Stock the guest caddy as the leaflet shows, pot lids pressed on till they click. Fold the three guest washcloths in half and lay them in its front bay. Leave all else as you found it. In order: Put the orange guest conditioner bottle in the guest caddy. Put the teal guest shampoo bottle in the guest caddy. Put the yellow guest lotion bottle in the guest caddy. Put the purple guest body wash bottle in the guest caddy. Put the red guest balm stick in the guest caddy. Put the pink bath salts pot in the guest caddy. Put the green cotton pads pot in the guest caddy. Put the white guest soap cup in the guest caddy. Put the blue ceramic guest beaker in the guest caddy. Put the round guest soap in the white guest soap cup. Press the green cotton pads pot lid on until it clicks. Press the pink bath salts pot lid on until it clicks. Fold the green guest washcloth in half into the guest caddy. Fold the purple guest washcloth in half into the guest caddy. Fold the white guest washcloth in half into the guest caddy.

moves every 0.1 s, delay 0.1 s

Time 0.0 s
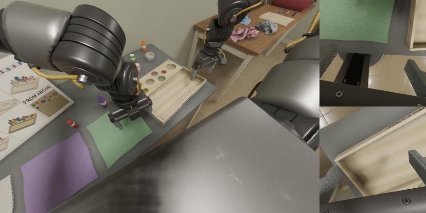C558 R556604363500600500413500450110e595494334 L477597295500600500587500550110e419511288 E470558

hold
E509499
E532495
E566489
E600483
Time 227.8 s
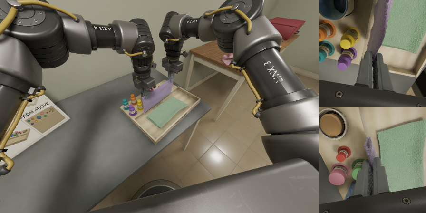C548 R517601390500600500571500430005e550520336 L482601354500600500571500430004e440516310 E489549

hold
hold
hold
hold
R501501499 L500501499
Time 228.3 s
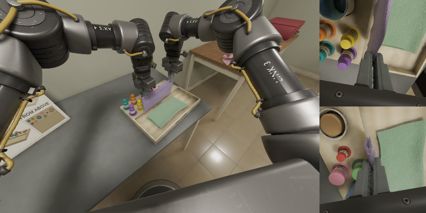C548 R517601390500600500571500430005e550520336 L482601354500600500571500430004e440516310 E489549

R501503498 L500503498
R502505497 L501505497
R503507496 L503507496
R504509495 L504509494
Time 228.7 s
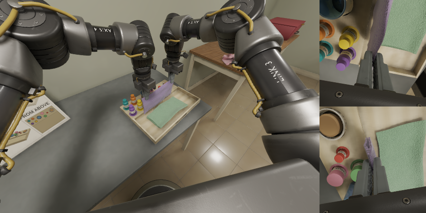C548 R518603388500600500571500430005e553520336 L483603353500600500571500430004e440517311 E489549

R505511494 L505510493
R507511494 L506510493
R507510493 L507510493
R507509493 L508510492
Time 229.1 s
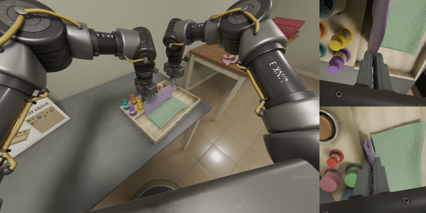C549 R521608386500600500571500430005e558521337 L485608350500600500571500430004e440520311 E489549

R507508492 L508509492
R508508492 L507509492
R508508492 L507508492e504503501
R508509492 L508508492e505501500
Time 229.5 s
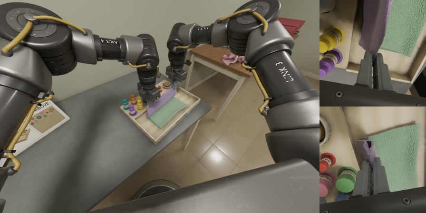C548 R524611383500600500571500430005e563522338 L489611347500600500571500430004e441522312 E489549

R508509492 L508508491e505503501
R509509492 L508508491
R508508492 L507508492
R507508493 L507509493
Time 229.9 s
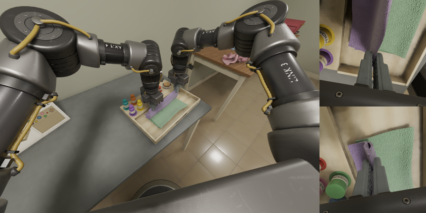C548 R527615380500600500571500430005e567523338 L491614344500600500571500430004e442523312 E489549

R507509493 L507510492
R507510493 L507510492
R508509493 L507509493
R507509492 L507509492
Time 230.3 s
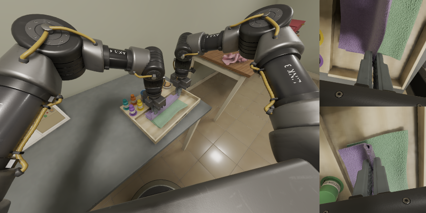C549 R530619377500600500571500430005e573525338 L495619341500600500571500430004e444527313 E489549

R507510492 L507509492
R507510493 L507510493
R508510493 L507510493
R508509493 L507510493
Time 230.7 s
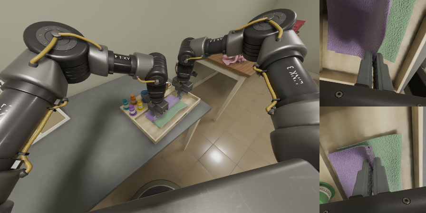C548 R533623374500600500571500430005e577528338 L498623338500600500571500430004e446530314 E489549

R507509493 L507510493
R506510493 L506510493
R506510493 L506510493
R506509494 L505509494
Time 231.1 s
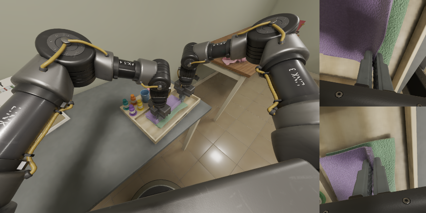C548 R536627371500600500571500430005e581530338 L501627335500600500571500430004e448533314 E489549

R506508495 L505508494
R504506496 L504505496
R503504497 L502503497
L500502498
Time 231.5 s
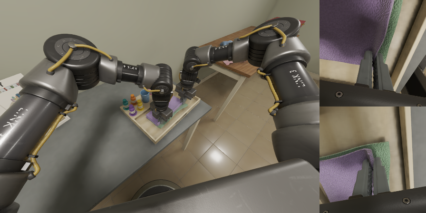C548 R537630369500600500571501430005e582531338 L502630334500600500571500430004e449534315 E489549

L500501499499500500500
hold
hold
hold
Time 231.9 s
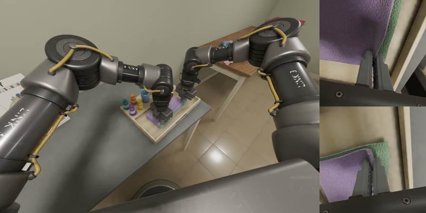C548 R537630369500600500571501430005e583531338 L502630334500600500571500430005e450535315 E489549

R500500500499500500518 L500500500500500500518
hold
hold
hold
hold
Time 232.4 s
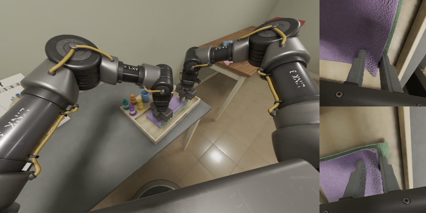C548 R538630369500600499571500430023e583531338 L502630334500600500571500430023e450535314 E489549

hold
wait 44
R501500499 L500500499
R502499498 L502499497
R504498496 L504498496
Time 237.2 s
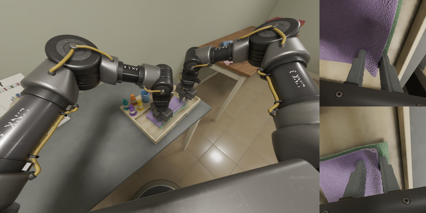C549 R538630369500600499571500430023e583531338 L503630333500600500571500430023e450535314 E489549

R506496494e505493497 L506497494500500500497
R507493494 L506494494500500500496
R505489495 L505489495
R503486497 L504485497500500500503e501487497
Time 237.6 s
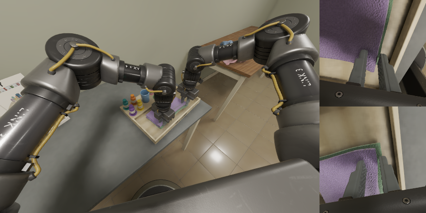C548 R540627367500600500571500430023e586528337 L505627331500600500571500430019e451533314 E489549

R501483498 L502484498e500484496
R500483499 L500484499e498487497
R499483501 L499483500e496490498
R498483502 L498483501e496488497
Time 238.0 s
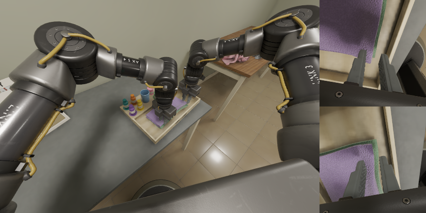C548 R541620366500600500571500430023e587524335 L505621331500600500571500430022e451528313 E489549

R498483502 L498483502
R498484502 L498484502500500500500
R498486501 L498485502
R498489501 L498489501
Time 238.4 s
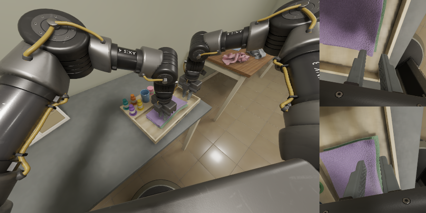C548 R540614367500600500571500430023e586520334 L504614331500600500571500430022e450523311 E489549

R499492501 L499492501
R499495501 L500495501
hold
hold
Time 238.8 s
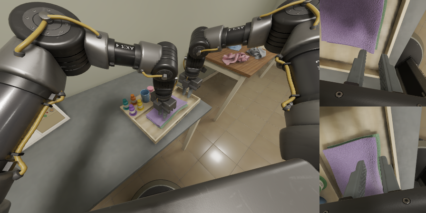C548 R539611367500600499571500430023e586519334 L504611332500600500571500430022e450521311 E489549

hold
R498500500500501499500 L496500501500501500503
R495499501500501499505 L493499502500501500506
R489498502500502500500 L487498504500502500500
R485497503500503500511 L483497506500502500506
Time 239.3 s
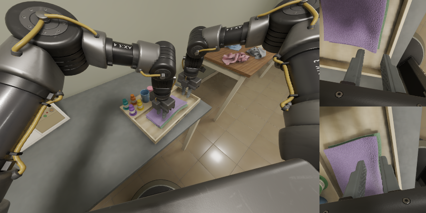C548 R537611368500600499570499429025e583519334 L501611333500600500570500428028e447521311 E489549

R482496503500503500500 L478496508500503500500
R479495504500503500505 L475495508500504500505
R477495504500504500500 L473495509500504500500
R478495504501504500506 L473495509500503500506
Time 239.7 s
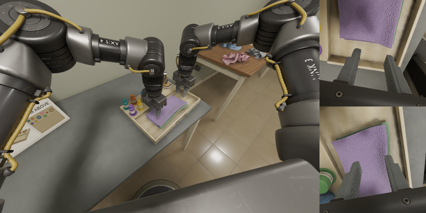C548 R529609370500600499566499425039e576519336 L492609336500600500566500425039e439519311 E489549

R478495504501504500500 L474495510500503500500
R478495505500504500504 L475495509500504500504e481492497
R481495504500503500500 L477495508500504500500
R484496503500503500500 L480496507500503500500
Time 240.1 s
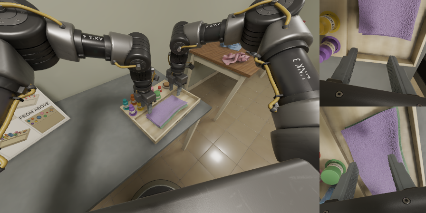C549 R521608371500600500562499422049e568519336 L482608340500600500562500422049e431517310 E489549

R488497502 L485497505
R492498502 L490498504500501500500
hold
R499500500
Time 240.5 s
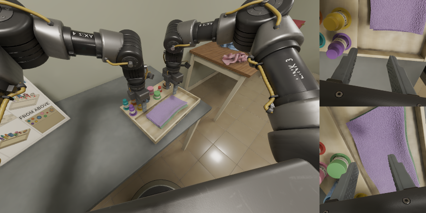C549 R517607372501600500561499421049e564519336 L477607342501600500561499421049e428516310 E489549

hold
hold
hold
L499500500 B500500501
B500500506
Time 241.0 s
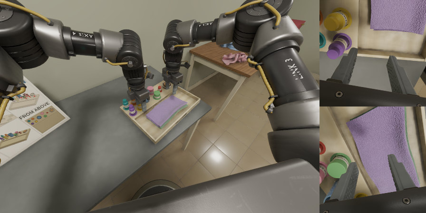C548 R517607372500600500561499421049e564519337 L477607342500600500561500421049e428516310 E489549

B500500513
B500500521
B500500528
L499500499 B500500536
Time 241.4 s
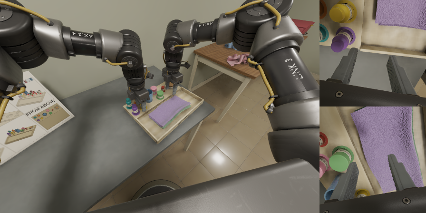C549 R517607372500600500561500421049e564519337 L477607342500600500561500421049e427516310 E489549

R499500500 L499500499 B500500542
B500500548
B500500554
R498499499 B500500560
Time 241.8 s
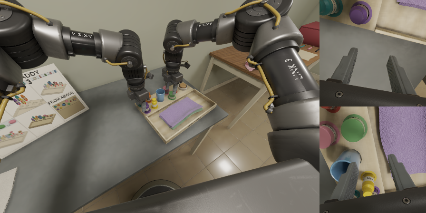C549 R517607372500600500561499421049e566519335 L477607342500600500561500421049e429516311 E489549

L499500500 B500500565
B500500569
R500500500 B500500574
R500500500 L499499499 B500500578
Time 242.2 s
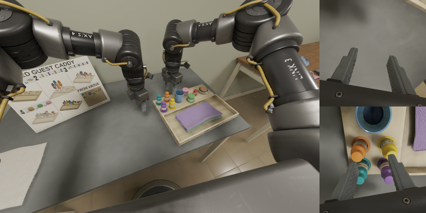C549 R516607372500600500561499421049e563519336 L477607342500600500561500421049e427517310 E489549

B500500580
B500500583
B500500586
B500500587
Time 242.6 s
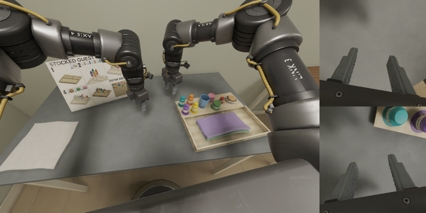C549 R516607372500600499561499421049e563519336 L476607341500600500561499421049e427516310 E489549

B500500588
B500500588
B500500588
B500500587
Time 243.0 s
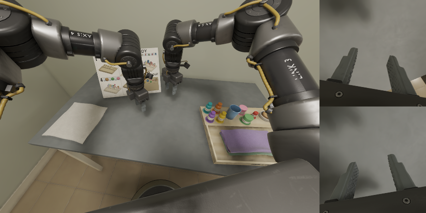C549 R516607372500600499561499421049e563519336 L476607341500600500561499421049e427516310 E489549

B500500585
B500500582
B500500580
B500500576
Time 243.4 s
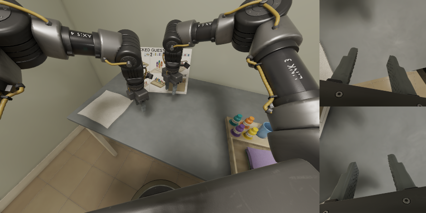C549 R516607372501600499561499421049e563519336 L476607342500600500561499421049e427516310 E489549

B500500572
B500500568
L501500500 B500500563
B500500557
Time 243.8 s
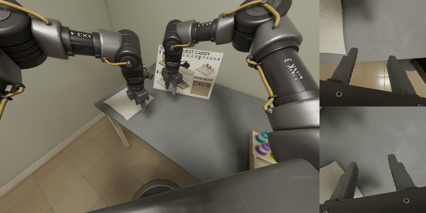C549 R516607372501600500561499421049e564519337 L477607342501600500561499421049e427516310 E489549

B500500551
B500500545
R501500500 B500500539
B500500532
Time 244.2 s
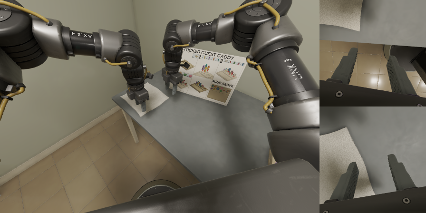C548 R516607372501600500561499421049e565519336 L477607342500600500561499421049e429516311 E489549

B500500525
R502500500 L501500500 B500500518
L502500500 B500500511
R502500499 B502500504
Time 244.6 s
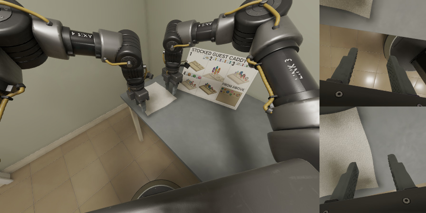C548 R517607372501600500561499421049e564519336 L477607342500600500561499421049e428517310 E489549

B511500500
B525500499
R499501503500501500500 B540500500
B551500500
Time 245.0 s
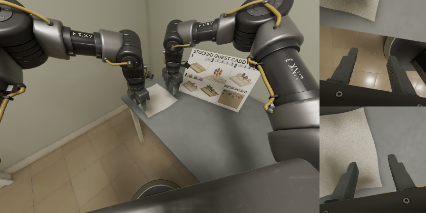C548 R517606373500600500561500420049e564519338 L477606342500600500561500421049e427517311 E489549

R499503504 B556500500
B555500500
B550500500
B538500500
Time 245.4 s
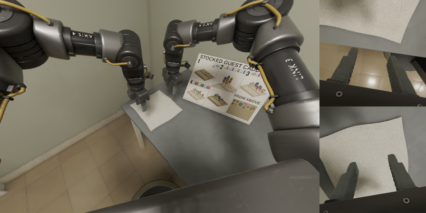C549 R517607372500600500560499420049e564519336 L477607341500600499561499421049e428517309 E489549

B524500500
hold
hold
hold
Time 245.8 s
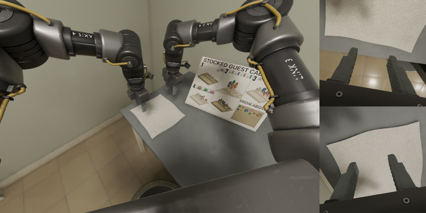C549 R517607372501600500560499420049e564519336 L477607342500600499561499421049e428517310 E489549

hold
hold
R500503502 L500503502
R500505500 L500504500
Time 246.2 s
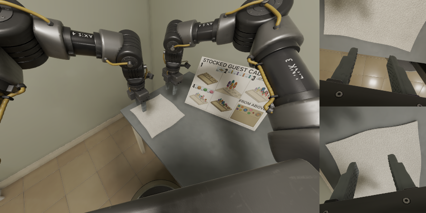C549 R517607372500600500560500420049e564519336 L477607342500600500561499421049e428517309 E489549

R500508499 L500507499
R500511500 L500511500
R500515502 L501515501
R500518502 L501516502
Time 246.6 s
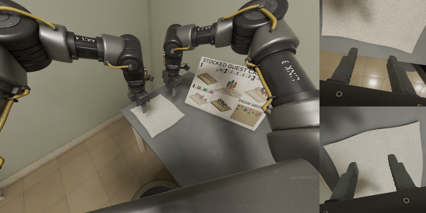C548 R517612373501600500560500420049e564522338 L477611342500600500561500421049e428520311 E489549

R500520502500499500500 L501517501
R500519501 L500517501
R500518501 L500517501
R500518501 L500517501
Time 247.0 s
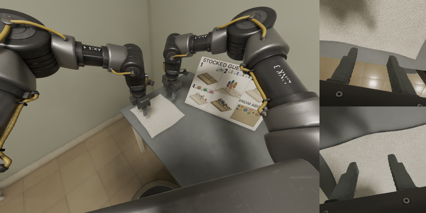C548 R517620373501600500561500421049e563527339 L477619343500600500561499421049e428525313 E489549

R500519501 L500518501500499500500
R500519501 L501518501
R500519501 L501517501
R500518501500499501500 L500517500
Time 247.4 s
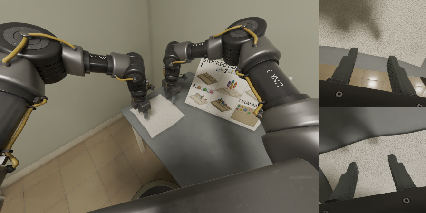C549 R517627374501600500561499421049e563531340 L478625343500600499561499421049e429529314 E489549

R500518501 L500517500e503508502
R500518500500500500500 L500517500e504508502
R500517499 L500515500e503509502
R500514499 L500513500e501510502
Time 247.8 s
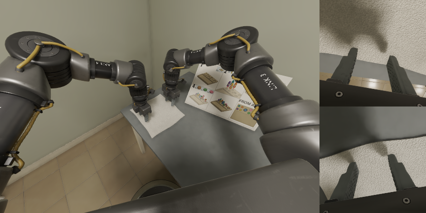C548 R517634374500600499561499421049e562537341 L477632343500600499561499421049e430533315 E489549

R500510500 L500509500
R500507500 L500506500
hold
hold
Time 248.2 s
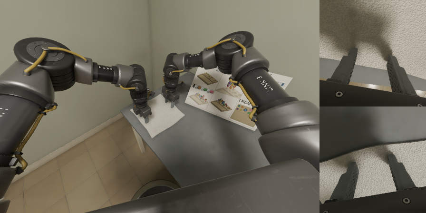C548 R517638374500600500561500421049e562540342 L477636343500600500561499421049e431537316 E489549

hold
hold
R500501500
R500502500
R500503500
hold
R500503500
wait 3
R500504500
hold
R500503500500500500495
hold
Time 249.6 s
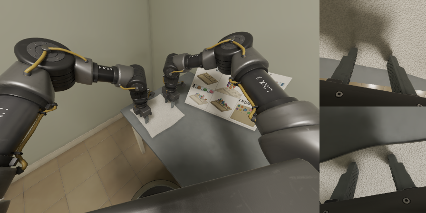C548 R517638374500600500561500421049e561540342 L477636343500600500561500421049e431537316 E489549

hold
R500504500
R500504500500500500495
R500503500
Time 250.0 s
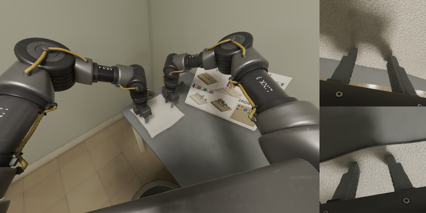C548 R517638374500600500561500421040e562540342 L477636343500600500561500421049e431537316 E489549

hold
hold
R500504500500500500494
hold
hold
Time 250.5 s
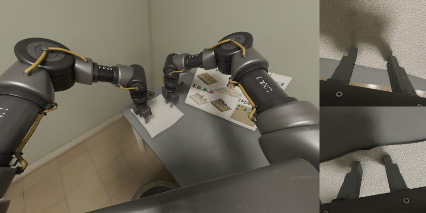C548 R517638374500600500561500421035e562540342 L477636343500600500561500421049e431537316 E489549

R500503500
R500503500499500500495
R500504500
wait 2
R500503500500500500494
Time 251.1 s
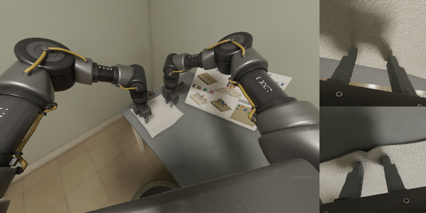C548 R517638374500600500561500421031e561541342 L477636343500600500561500421049e431537316 E489549

hold
R500504500
hold
R500504500500500500495
